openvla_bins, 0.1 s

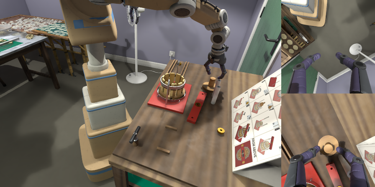R 400 -102 914, 20 67 72, 61 49 -62, 43, tips 0 -30 146, 0 30 146. L -49 -561 1300, 0 79 61, -53 -52 67, 41, tips 0 29 145, 0 -28 146. Base. Camera 1394, 0 -79 -61

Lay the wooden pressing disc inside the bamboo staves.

128 128 128 128 128 128 89 128 128 128 128 128 128 128 128 128 128 128 128 82 128 128 128 128 128 128 128 128 128
